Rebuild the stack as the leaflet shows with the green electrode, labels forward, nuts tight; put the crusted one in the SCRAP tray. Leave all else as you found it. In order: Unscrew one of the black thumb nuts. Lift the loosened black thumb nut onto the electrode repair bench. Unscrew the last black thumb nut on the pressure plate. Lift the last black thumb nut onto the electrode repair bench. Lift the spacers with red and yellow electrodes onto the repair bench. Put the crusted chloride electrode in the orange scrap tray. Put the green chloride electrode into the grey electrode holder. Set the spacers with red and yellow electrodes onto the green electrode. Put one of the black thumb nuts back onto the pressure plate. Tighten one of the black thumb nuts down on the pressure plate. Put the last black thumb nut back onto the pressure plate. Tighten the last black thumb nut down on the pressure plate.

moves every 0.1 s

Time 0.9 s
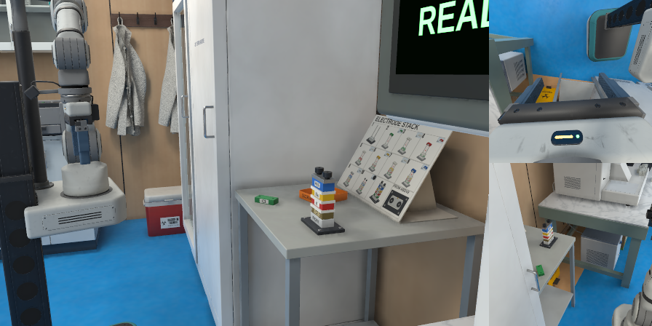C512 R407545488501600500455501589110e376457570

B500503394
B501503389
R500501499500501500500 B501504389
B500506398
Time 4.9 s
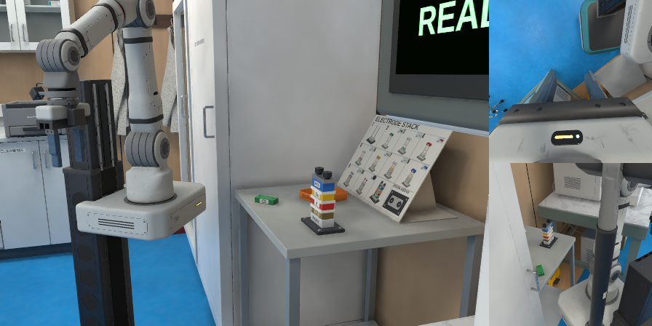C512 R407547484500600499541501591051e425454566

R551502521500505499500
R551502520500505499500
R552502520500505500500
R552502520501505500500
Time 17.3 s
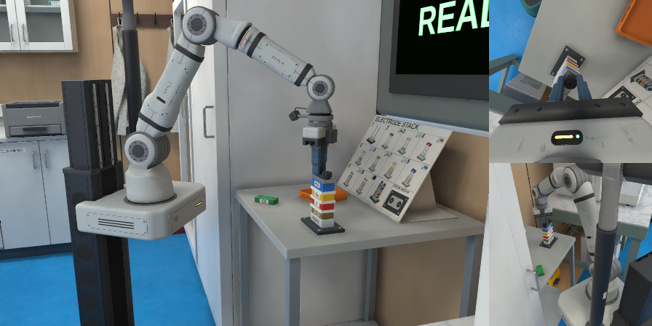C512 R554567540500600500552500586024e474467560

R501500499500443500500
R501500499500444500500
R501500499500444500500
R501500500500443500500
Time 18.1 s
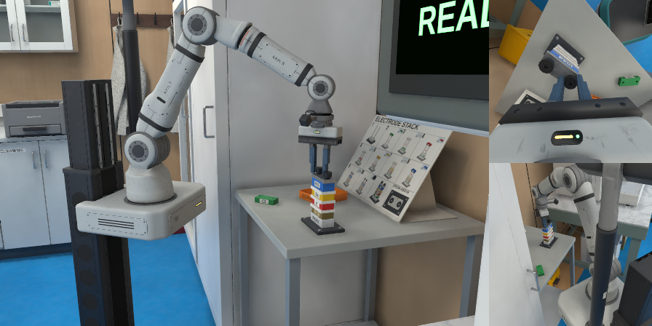C512 R554567540500600500410500543024e474467560

R501500500501443500500
R501500500501443500500
R501500500501443500500
R501500500500443500500
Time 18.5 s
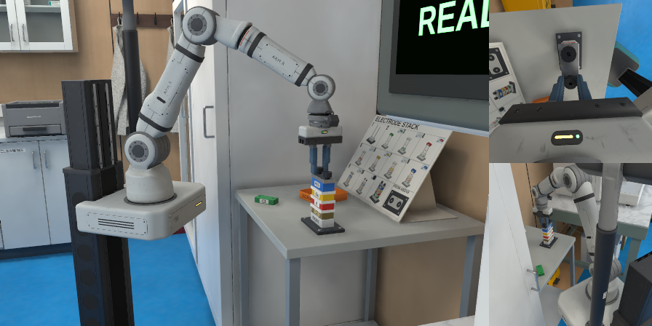C512 R554567540500600500408500461024e474467560

R500500500500444500500
R500500500500448501510
R500500500500466501508
R500500500500487500500
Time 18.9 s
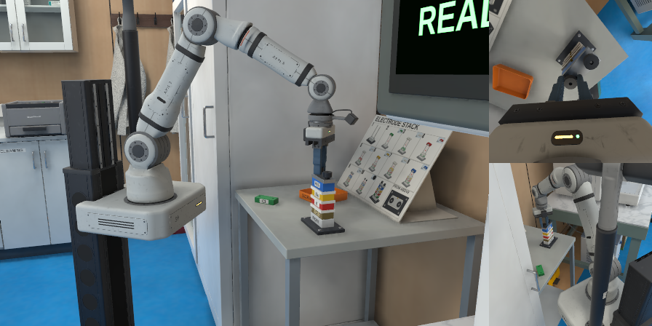C512 R554567540500600500454500411029e474467560

hold
hold
hold
R500500500500523500500
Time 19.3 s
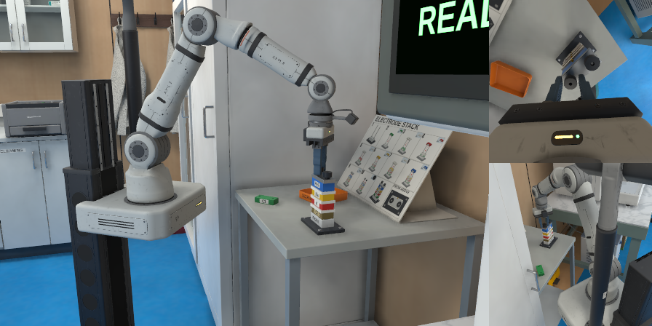C512 R554567540500600500453500412032e474467560

R500499500500546500500
R500499500500556500500
R500500500500557500500
R500500500500557500500
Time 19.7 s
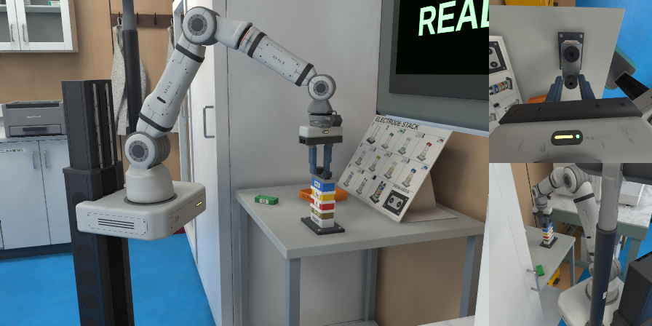C512 R554567540500600500403500474032e474467560

R500500500499556500500
R499500500499556500500
R499500500500556500500
R500500500500557500500
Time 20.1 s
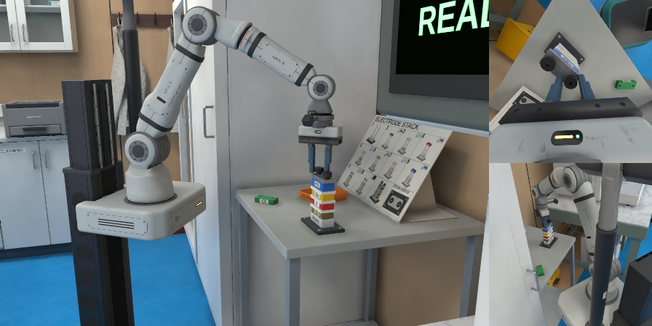C512 R554567540500600500416500554032e474467560

R500500500500557500500
R500500500500556500500
R500499500500556500500
R500499500500556500500
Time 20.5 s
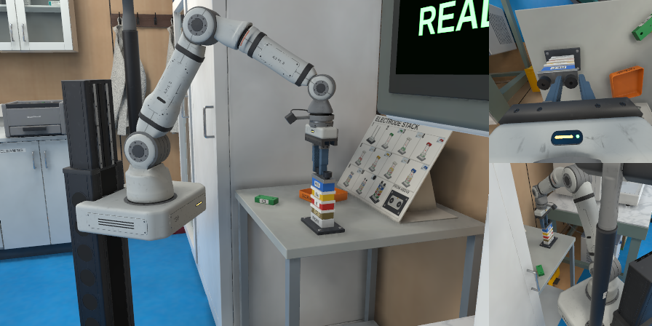C512 R554567540500600500483500599032e474467560

R500500500499557500500
R500500500499557500500
R500500500500556500500
R500500500500556500500
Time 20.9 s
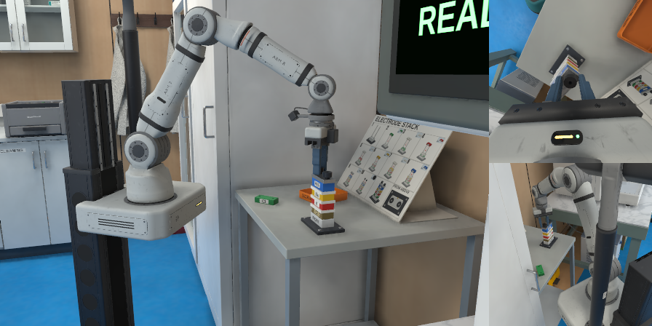C512 R554567540500600500562500579032e474467560

R499500500500556500500
R500500501500556500500
R500499500500557500500
R500500500499557500500
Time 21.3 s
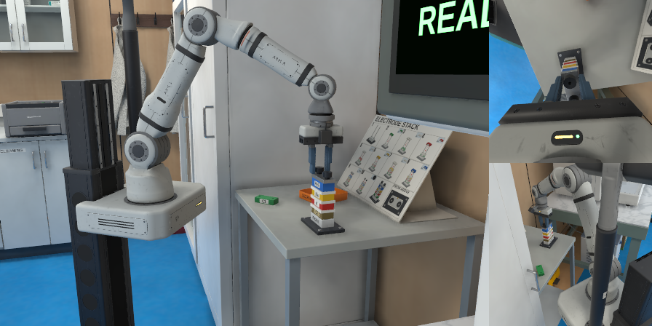C512 R554567540500600500600500507032e474467560

R500500500499556499500
R500500500499556499500
R499499500500557500500
R500500500500557500500
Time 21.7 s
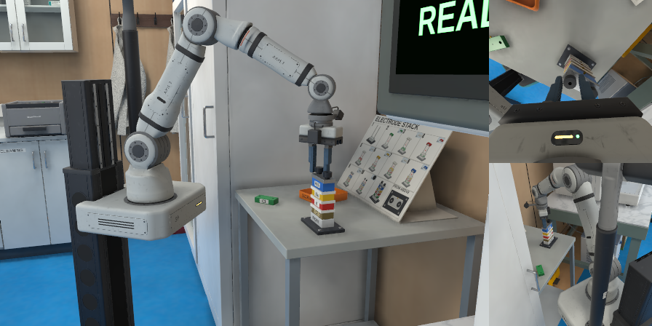C512 R554567540500600500572500430032e474467560

R500500500500556500500
R500500500500556500500
R500499500499553500483
R500500500499534500500
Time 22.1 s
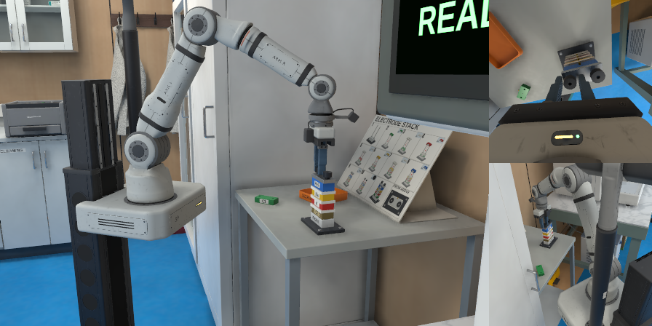C512 R554567540500600500503500400028e474467560

R500500500500514500500
hold
hold
hold
hold
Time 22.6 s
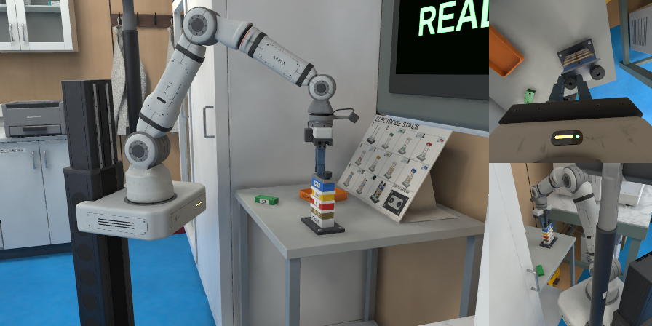C512 R554567540500600500497500400024e474467560

R500500500500477500500
R500500500500454500500
R500500499500444500500
R500500499501443500500
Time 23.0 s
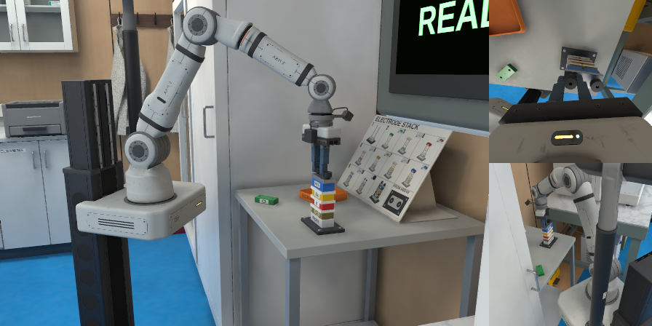C512 R554567540500600500557500418024e474467560

R500500499501443500500
R500500499501443500500
R500500499500443500500
R500500499500444500500
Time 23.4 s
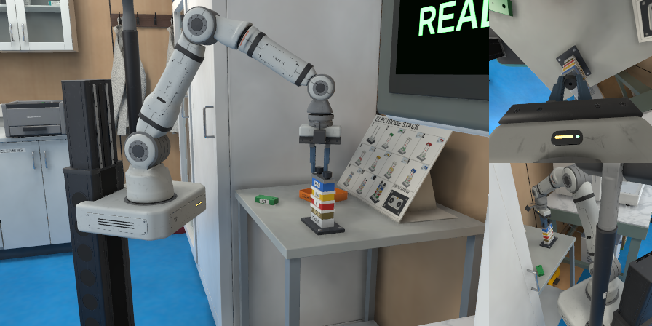C512 R554567540500600500599500488024e474467560

R500500499500444500500
R501500498500443500500
R501500499500443500500
R501500499500443500500
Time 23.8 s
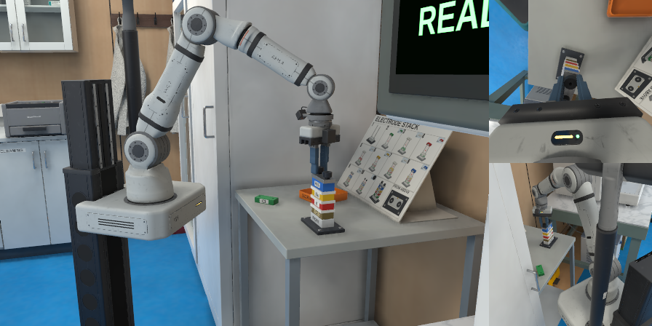C512 R554567540500600500576500565024e473467560

R501500499500443501500
R501500499500444501500
R502500499500444500500
R502500499501443500500
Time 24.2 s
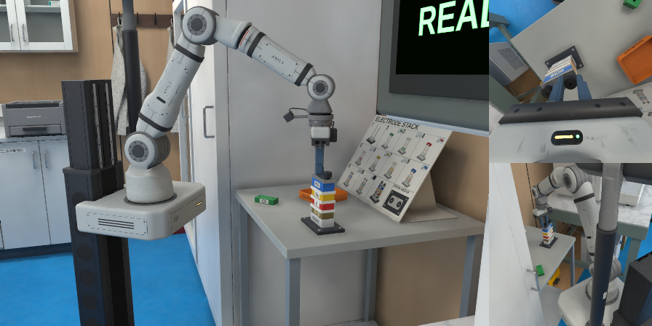C512 R553567540500600500502500600024e474467560

R502500499501443500500
R502500500500443500500
R502500500500443500500
R502500500501444500500
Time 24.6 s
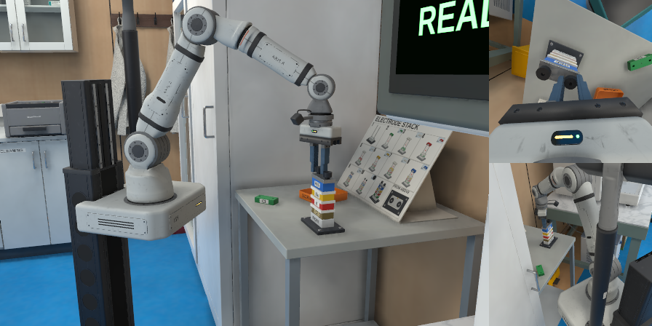C512 R554567540500600500427500568024e474467560

R501500500501444500500
R501500500501443500500
R501500500500443500500
R501500501500443500500
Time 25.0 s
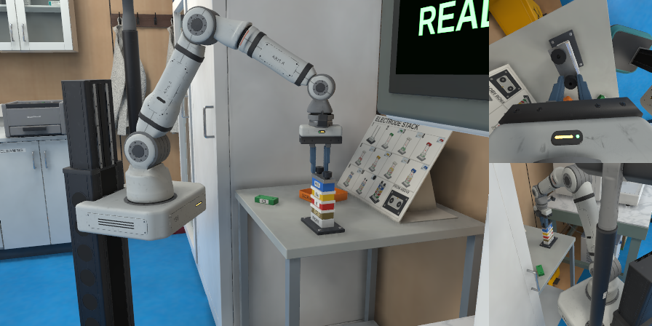C512 R554567540500600500400500492024e474467560

R501500501500443500500
R501500501501443500500
R500500500501444501500
R500500500500448500510
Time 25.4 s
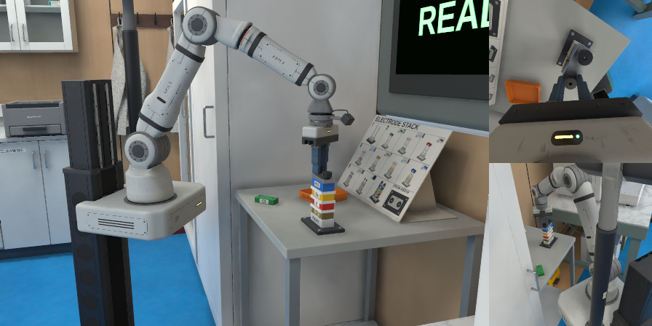C512 R554567540500600500439500421024e474467560

R500500500500466500509
hold
hold
hold
hold
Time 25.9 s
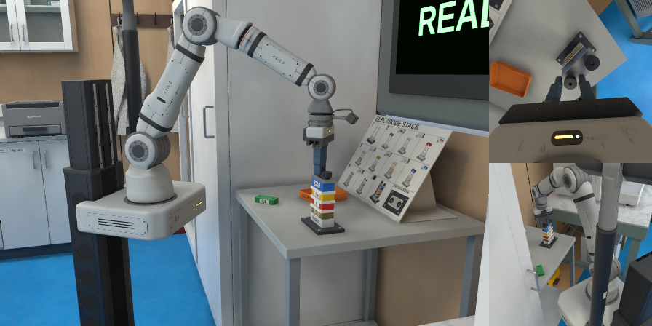C512 R554567540500600500456500410033e474467560

hold
hold
R500500500500523500500
R500500500500546500500
R500500500500556500500
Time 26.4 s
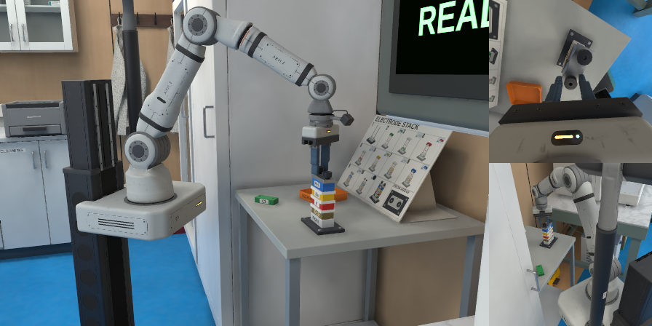C512 R554567540500600500422500437033e474467560

R500499500499556500500
R500499500499556500500
R500500500500556500500
R499500500500557500500
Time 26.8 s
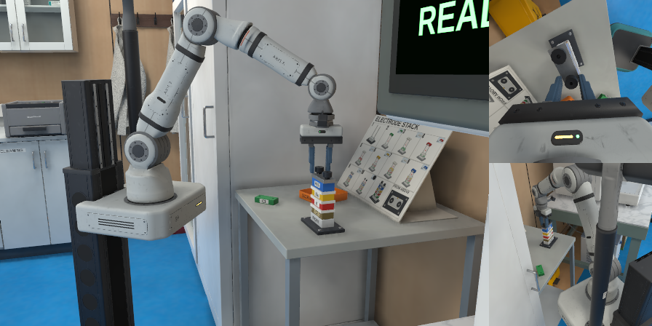C512 R554567540500600500401500515033e474467560

R499500500499557500500
R500500501499556500500
R500500500500556500500
R500500500500556500500
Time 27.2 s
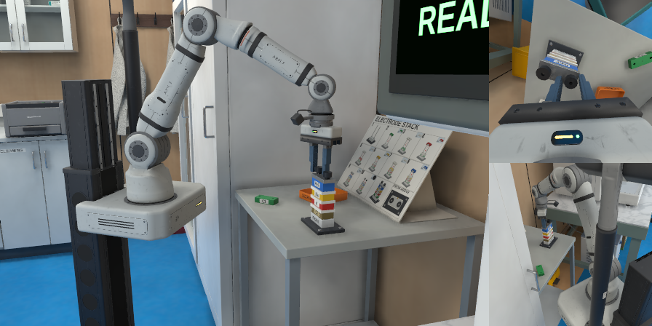C512 R554567540500600500445500583033e474467560

R500499500500557500500
R500499500499557500500
R500500500499556500500
R500500500500556499500
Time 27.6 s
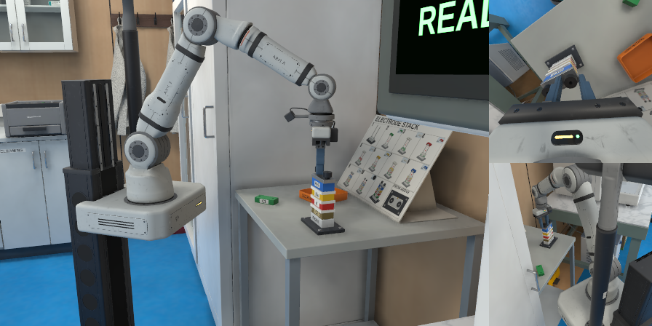C512 R554567540500600500525500597033e474467560

R500500500500556499500
R499500500500557500500
R500500500500557500500
R500500500500556500500
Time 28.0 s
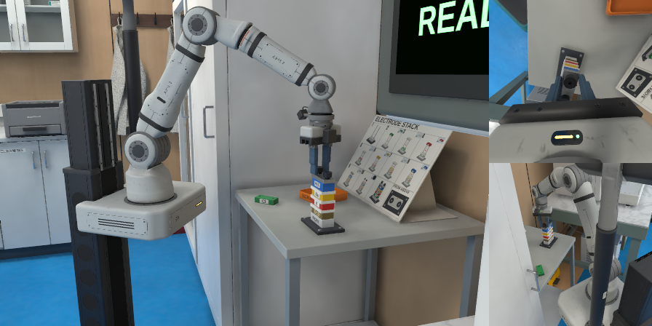C512 R554567540500600500589500547033e474467560

R500499500500556500500
R500499500500556500500
R500500500499557500500
R500500500499557500500
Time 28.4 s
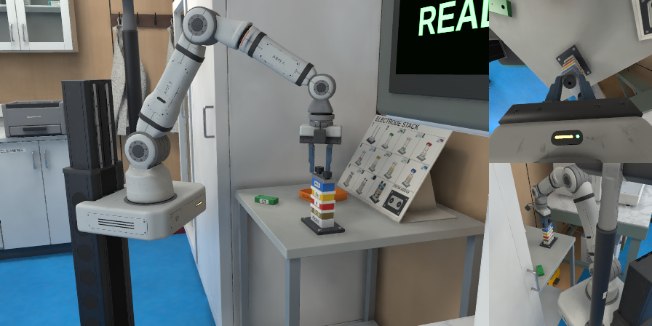C512 R554567540500600500594500465033e474467560

R500500500500556500500
R500500500500556499500
R500500500499556500500
R499499501499556500500
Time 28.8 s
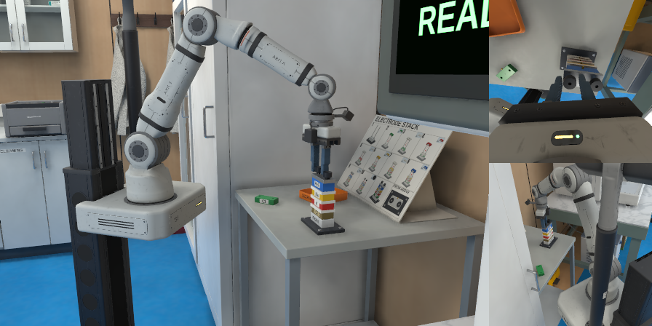C512 R554567540500600500538500408033e474467560

R500500500500553500483
R500500500500535499500
R500500500500514500500
R499499500500503500500
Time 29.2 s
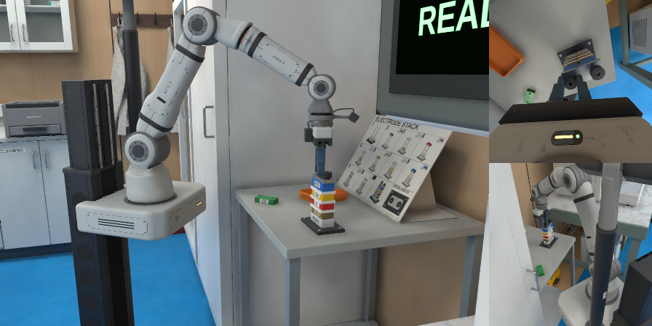C512 R554567540500600500497500400023e474467560

hold
hold
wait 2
R500499500500477500500
R500499500500453500500
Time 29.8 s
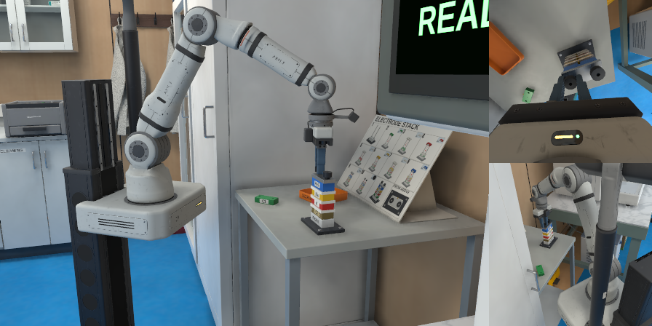C512 R554567540500600500509500400023e474467560

R500499499500444500500
R500499499500444500500
R500499499500443500500
R500499499501443501500
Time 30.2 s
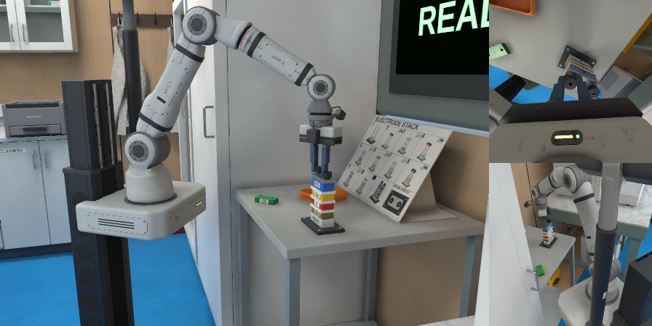C512 R554567540500600500580500440023e473467560

R500499499501443501500
R500499499500443500490
R500499499500443500500
R501499498500444501500
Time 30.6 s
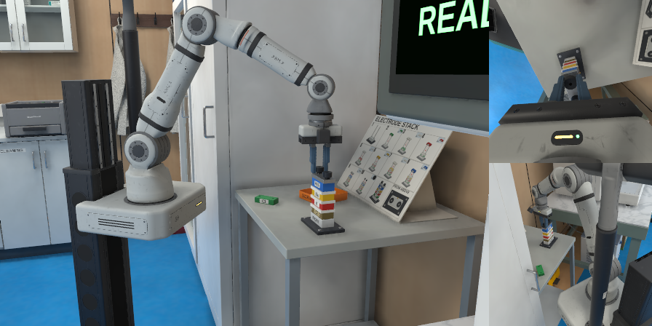C512 R554567540501600500598500519023e473467560

R501499498500444501500
R501499499500443501500
R501499499500443501500
R501499499500443501500
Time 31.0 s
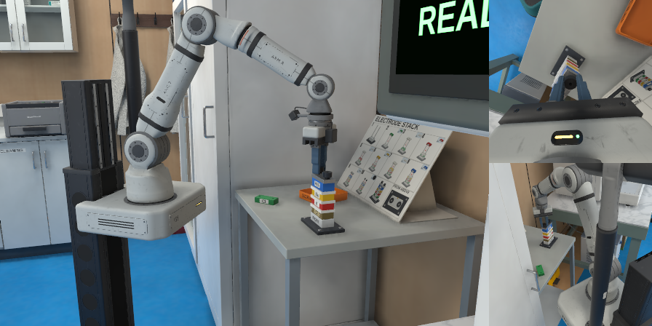C512 R554567540500600500552500586022e473467560

R502499499500443501500
R502499499500444500500
R502499499500444500500
R502499500500443500500
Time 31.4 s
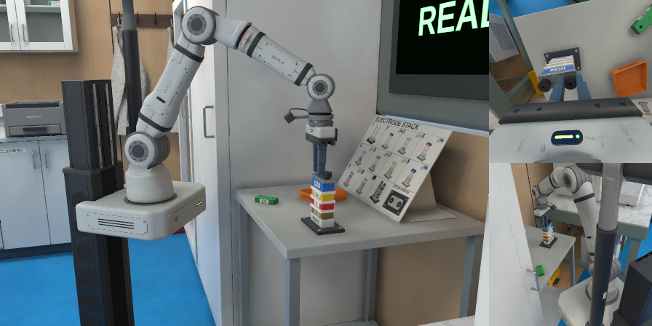C512 R553567540500600500471500596022e473467560

R502499500500443500500
R502499500501443500500
R502499500501443500500
R501499500500443500500
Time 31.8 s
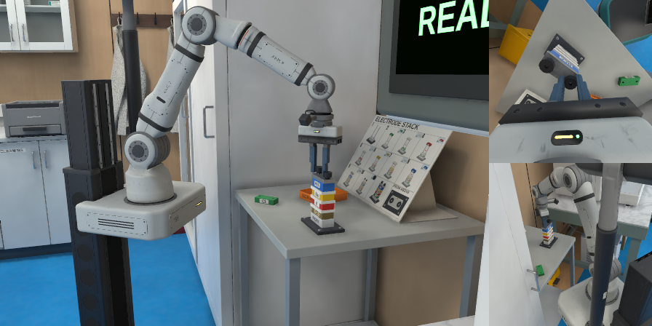C512 R554567540500600500409500542022e473467560

R501499501500444501500
R501499501501444501500
R501499501501443501500
R501499501501443501500
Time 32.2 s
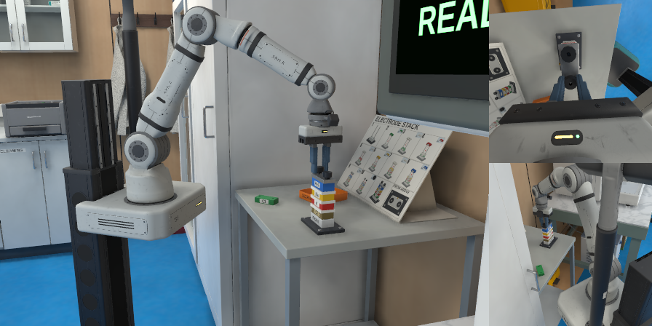C512 R554567540500600500408500461022e473467560

R500499501500443501500
R500499500500447500510
R500499500500467501500
R500500500500488501500
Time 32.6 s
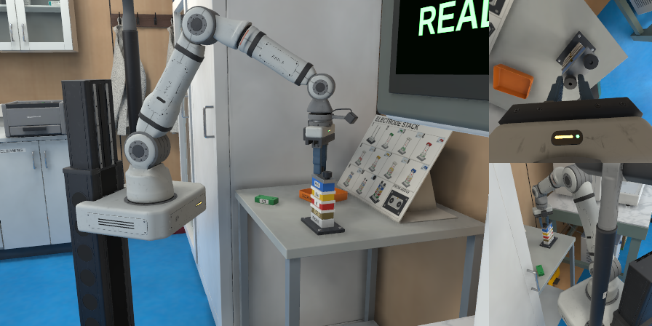C512 R554567540500600500454500411032e473467560

hold
hold
R499499500500500500500
hold
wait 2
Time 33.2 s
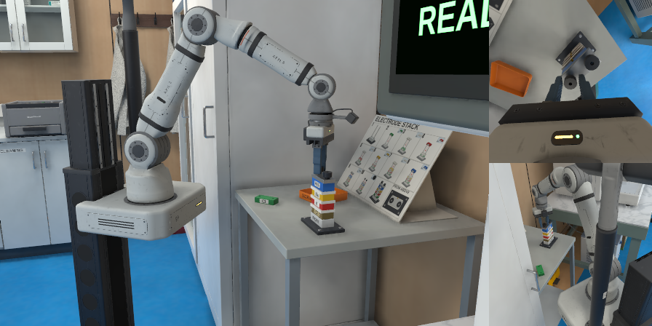C512 R554567540500600500456500410032e474467560

R500500500500523500500
R500500500500546500500
R500500500500556500500
R500500500499557500500
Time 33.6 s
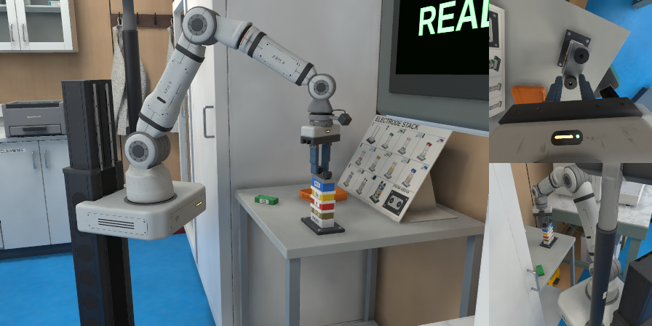C512 R554567540500600500416500445032e474467560

R500500500499557500500
R500500501500556500500
R500500500500556500500
R500499500499556500500
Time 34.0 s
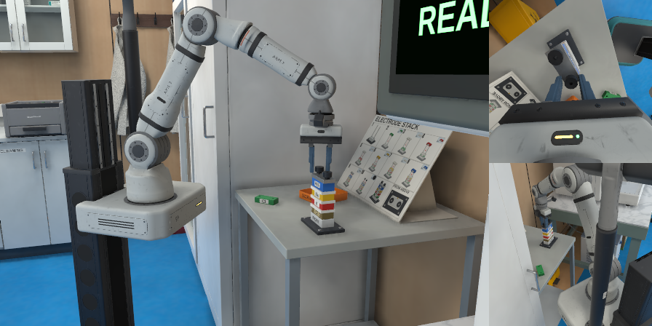C512 R554567540500600500403500525032e474467560

R500499500499556500500
R500500500500557500500
R499500500500557499500
R500500500499556500500
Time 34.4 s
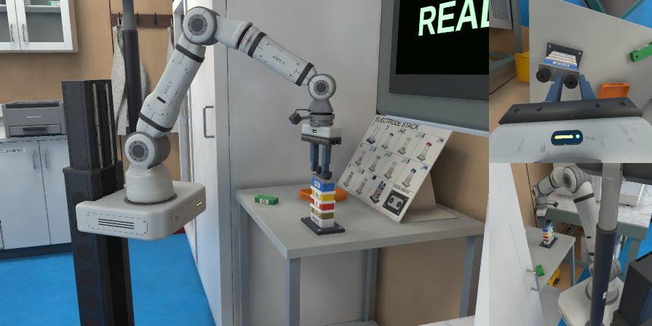C512 R554567540500600500454500589032e474467560

R500499500500556500500
R500500500500556500500
R499500500500557500500
R499500501500557500500
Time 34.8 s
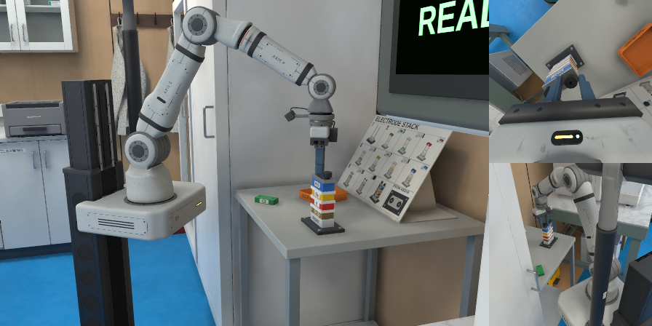C512 R554567540500600500535500594032e474467560

R500500500500556500500
R500500500499556500500
R500499500499556500500
R500499500500557500500
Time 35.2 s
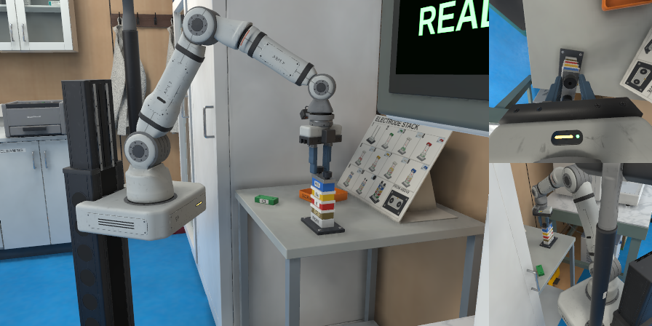C512 R554567540500600500593500537032e474467560

R500500500500557499500
R500500500499556499500
R500500500499556500500
R500500500500556500500
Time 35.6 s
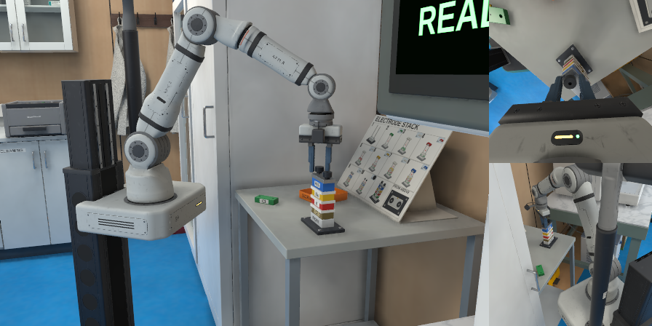C512 R554567540500600500590500456032e474467560

R500500500500556500500
R500499500500557500500
R500499500500557500500
R500500500499553499483
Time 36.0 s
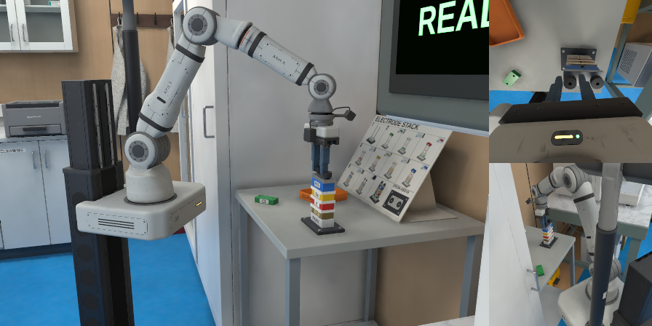C512 R554567540500600501528501404032e474467560

R500500500499534500500
R499500500500514500500
R500500500
hold
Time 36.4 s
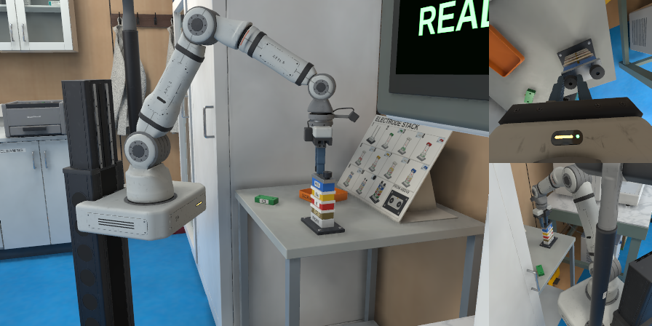C512 R554567540500600500496500400024e474467560

hold
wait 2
R500500500500477500500
R500500500500454500500
R500500500501444500500
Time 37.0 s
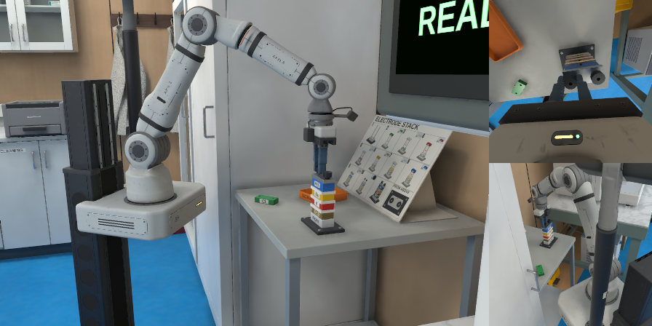C512 R554567540500600500529500404024e474467560

R500500499501443500500
R500500499500443500500
R500500499500444500500
R500500499501444500500
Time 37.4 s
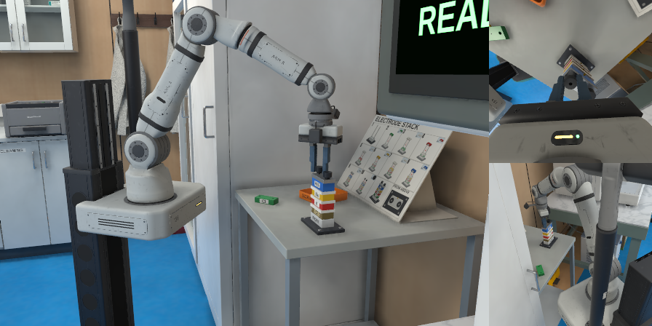C512 R554567540500600500590500457024e473467560

R500500499500443501500
R500500499500443501500
R501500499500443501500
R501500499501444501500
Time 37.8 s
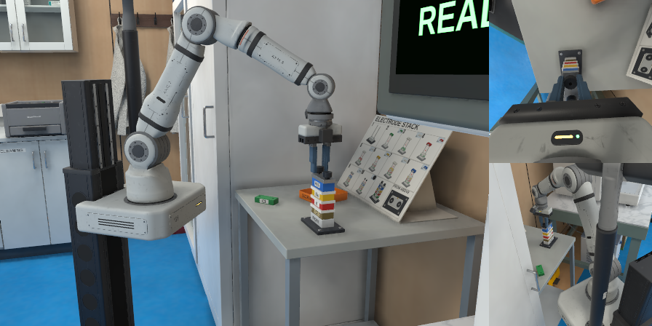C512 R554567540500600500592500539024e473467560

R501500499500444501500
R501500499500443500500
R501500499500443500500
R502500499500443500500
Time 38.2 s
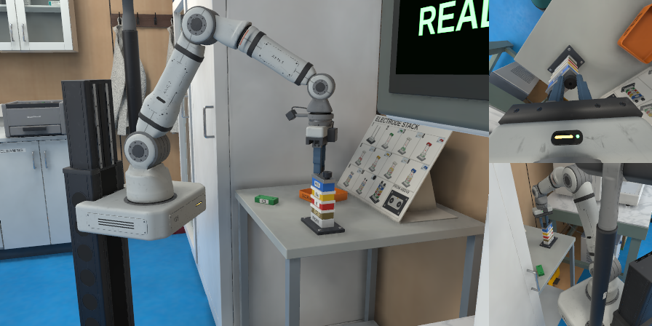C512 R554567540500600500533500594024e473467560

R502500499500443500500
R502500499500444500500
R502500500500444500500
R502500500501443500500
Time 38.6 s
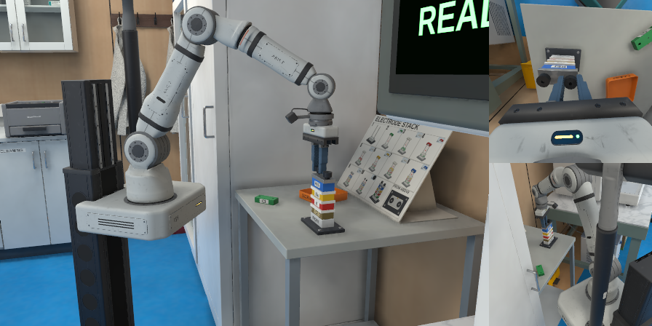C512 R554567540500600500452500588024e473467560

R502500500501443500500
R501500500500443500500
R501500500501443500500
R501500500501443500500
